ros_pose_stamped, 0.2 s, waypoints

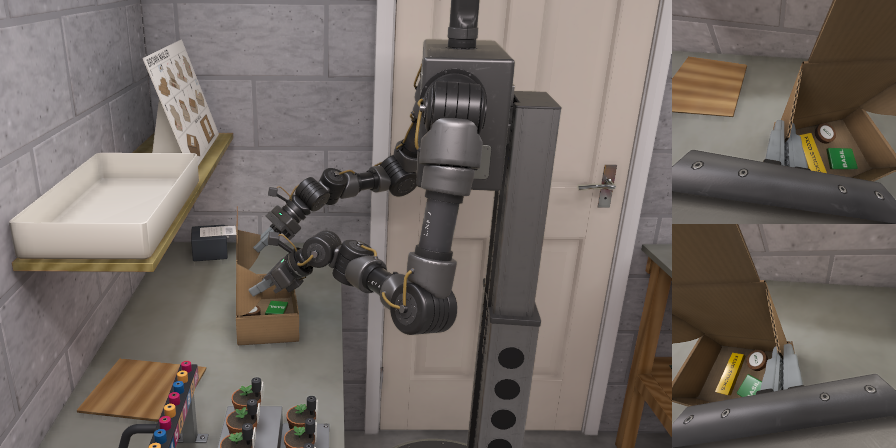R 552 -106 158, 66 43 -61, 56 -83 2, 2. L 497 142 158, 79 -12 -61, -16 -99 -2, 2. Camera 141 1475 871, 11 -92 -37, -99 -13 1
right_pose: {position: {x: 0.5523, y: -0.1057, z: 0.1583}, orientation: {x: -0.858, y: -0.266, z: -0.423, w: 0.119}}
right_gripper: {position: 0.0024}
left_pose: {position: {x: 0.4968, y: 0.1425, z: 0.1578}, orientation: {x: 0.893, y: -0.077, z: 0.442, w: 0.027}}
left_gripper: {position: 0.0023}

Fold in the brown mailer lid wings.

right_pose: {position: {x: 0.5350, y: -0.0984, z: 0.1507}, orientation: {x: -0.868, y: -0.110, z: -0.480, w: 0.060}}
right_gripper: {position: 0.0002}
left_pose: {position: {x: 0.4958, y: 0.1200, z: 0.1516}, orientation: {x: 0.874, y: 0.034, z: 0.483, w: -0.023}}
left_gripper: {position: 0.0002}
